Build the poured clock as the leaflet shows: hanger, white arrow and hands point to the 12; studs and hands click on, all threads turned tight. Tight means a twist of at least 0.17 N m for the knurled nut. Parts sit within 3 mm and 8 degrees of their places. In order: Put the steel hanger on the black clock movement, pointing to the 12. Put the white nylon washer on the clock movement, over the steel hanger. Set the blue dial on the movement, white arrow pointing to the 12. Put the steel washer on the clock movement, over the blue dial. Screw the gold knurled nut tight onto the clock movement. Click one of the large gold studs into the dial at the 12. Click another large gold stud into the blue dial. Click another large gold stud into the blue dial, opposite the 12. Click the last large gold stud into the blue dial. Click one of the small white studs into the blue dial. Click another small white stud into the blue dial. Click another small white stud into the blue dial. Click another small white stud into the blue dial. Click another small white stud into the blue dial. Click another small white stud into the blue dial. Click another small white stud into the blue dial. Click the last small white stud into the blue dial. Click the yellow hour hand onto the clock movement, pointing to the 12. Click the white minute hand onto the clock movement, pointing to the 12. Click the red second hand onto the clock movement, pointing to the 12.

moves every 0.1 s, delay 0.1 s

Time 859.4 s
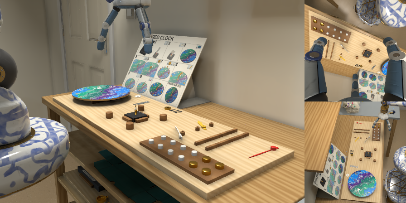C516 R486518447501600500452500588142t500418647i571541647m429541647e408447428

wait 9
R501500502500501500500
R508504511499505500500t500506500i495497500m505497500
R516509522498510499500t500512500i490494500m510494500
R523515536497515498500t500511500i490494500m510494500
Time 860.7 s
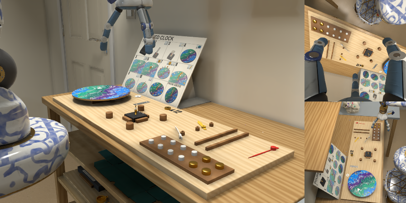C516 R489519450501600499456501590140t500422647i567539647m433539647e409447430

R526519546497519497500t500509499i491495499m509495499
R526524551498521497500t500506500i491495500m509495500
R523528553500521497500t500505500i490495500m510495500
R518530553501520498500t500506500i490494500m510494500
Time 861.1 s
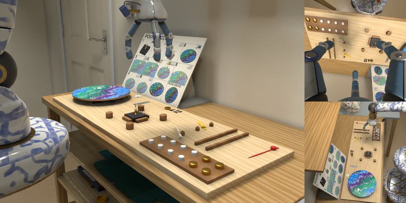C516 R500528469503600495483506598112t500434647i555532647m445532647e423449440

R515531552501519498500t500507500i490494500m510494500
R511533552502519498500t500508500i490494500m510494500
R507535552502519498500t500508500i490494498m510494498
R504536552503519499500t500508500i490494494m510494494
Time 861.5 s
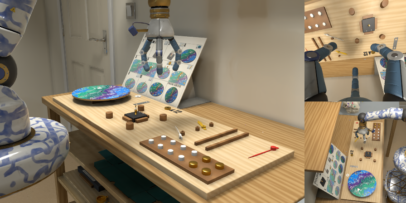C516 R506541491503600495511505599088t500443647i543525647m457525647e435457454

R501538552503520500500t500508500i490494490m510494490
R497539550503519500500t500508500i489494488m511494488
R494538546503518500500t500511495i490494492m510494492
R493531537503515500500t500512491i490495496m510495496
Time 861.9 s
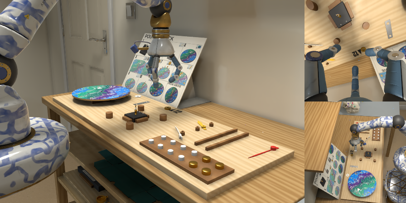C516 R506557513501600497538503592059t500453647i528516635m472516635e443467468

R495522526503511501500t500512488i492496498m508496498
R497512513t500512490i495497499m505497499
R499504504502502500500t500509495
Rt500507498
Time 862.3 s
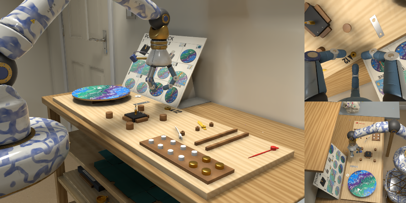C516 R504566522500600499550501586035t500470633i520512632m480512632e445474476

Rt500505500
R500500500t500500501
Rt500499500 B500500503
Rt500503499 B500501514
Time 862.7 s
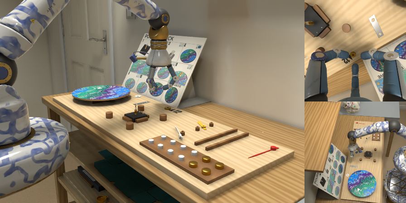C516 R504565522500600500551500586031t500474633i520511632m480511632e445473476

B499503531
B498504543
Rt500501500 B498504544
B499502533
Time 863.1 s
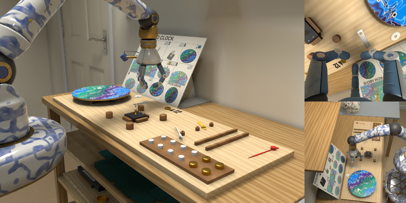C516 R493565533500600500542500591029t500478632i520511632m480511632e440473480

hold
hold
hold
hold
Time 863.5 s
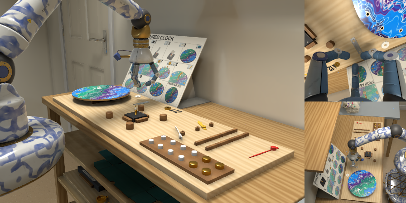C516 R489565538500600500538500592029t500478632i520511632m480511632e436473483

hold
R500501499500502500500
R496508498500515500500
R492516496500529500500
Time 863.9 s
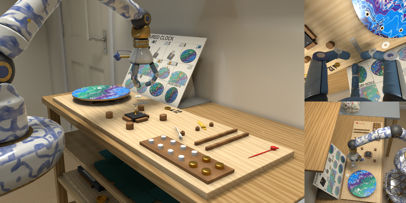C516 R488566537500600500542500591029t500478632i520511632m480511632e436473483

R490525495499535500500
R489530494500534499500
R492530495500522499500
R495526497
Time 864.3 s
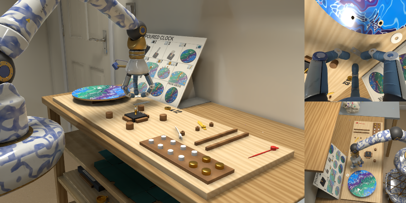C516 R484577535500600500579500562029t500478632i520511632m480511632e433475486

R498519499
R500511500
R500505500
hold
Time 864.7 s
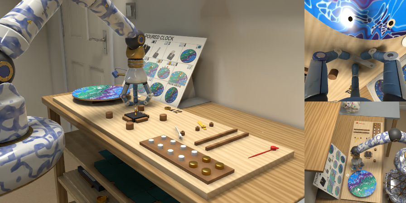C516 R483584535500600500580500559029t500478632i519511632m481511632e433477489

hold
Rt500504501i496498501m504498501
hold
Rt500504501
Rt500503501i496498501m504498501
